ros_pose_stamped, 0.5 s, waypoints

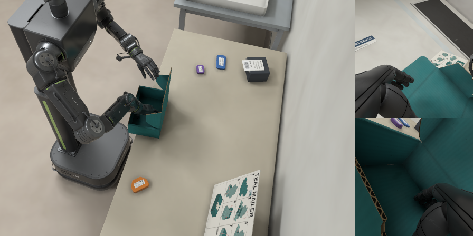R 411 0 813, 2 1 -100, 85 53 2, 81, tips 13 -7 103, 18 88 105, 3 89 105, -11 90 102, -24 88 86. L 392 75 1032, 57 -36 -74, -62 40 -68, 81, tips 12 10 103, 17 -88 104, 3 -90 105, -11 -90 102, -24 -88 86. Base. Camera 795 -928 2373, -13 52 -84, 95 32 6
right_pose: {position: {x: 0.4106, y: -0.0002, z: 0.8132}, orientation: {x: 0.486, y: 0.874, z: 0.010, w: 0.006}}
right_gripper: {position: 0.0806}
right_thumb: {thumb_x: 0.0133, thumb_y: -0.0072, thumb_z: 0.1025}
right_index: {index_x: 0.0178, index_y: 0.0883, index_z: 0.1045}
right_middle: {middle_x: 0.0032, middle_y: 0.0895, middle_z: 0.1051}
right_ring: {ring_x: -0.0106, ring_y: 0.0900, ring_z: 0.1023}
right_little: {little_x: -0.0237, little_y: 0.0878, little_z: 0.0858}
left_pose: {position: {x: 0.3921, y: 0.0751, z: 1.0324}, orientation: {x: -0.446, y: 0.818, z: -0.317, w: 0.174}}
left_gripper: {position: 0.0806}
left_thumb: {thumb_x: 0.0124, thumb_y: 0.0104, thumb_z: 0.1032}
left_index: {index_x: 0.0174, index_y: -0.0884, index_z: 0.1045}
left_middle: {middle_x: 0.0032, middle_y: -0.0897, middle_z: 0.1054}
left_ring: {ring_x: -0.0107, ring_y: -0.0899, ring_z: 0.1020}
left_little: {little_x: -0.0239, little_y: -0.0877, little_z: 0.0859}
base: {forward: 0.0000, left: 0.0000, turn_left: 0.000}

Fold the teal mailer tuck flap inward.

right_pose: {position: {x: 0.4094, y: -0.0037, z: 0.8011}, orientation: {x: 0.489, y: 0.872, z: -0.006, w: -0.005}}
right_thumb: {thumb_x: 0.0135, thumb_y: -0.0062, thumb_z: 0.1032}
right_index: {index_x: 0.0178, index_y: 0.0892, index_z: 0.1045}
right_middle: {middle_x: 0.0023, middle_y: 0.0850, middle_z: 0.1079}
right_ring: {ring_x: -0.0106, ring_y: 0.0905, ring_z: 0.1023}
right_little: {little_x: -0.0237, little_y: 0.0879, little_z: 0.0859}
left_pose: {position: {x: 0.3940, y: 0.0739, z: 1.0412}, orientation: {x: -0.444, y: 0.820, z: -0.318, w: 0.173}}
left_gripper: {position: 0.0799}
left_thumb: {thumb_x: 0.0124, thumb_y: 0.0105, thumb_z: 0.1035}
left_index: {index_x: 0.0174, index_y: -0.0894, index_z: 0.1044}
left_middle: {middle_x: 0.0033, middle_y: -0.0892, middle_z: 0.1053}
left_ring: {ring_x: -0.0106, ring_y: -0.0897, ring_z: 0.1020}
left_little: {little_x: -0.0240, little_y: -0.0878, little_z: 0.0860}
base: {forward: -0.0001, left: -0.0008, turn_left: -0.001}
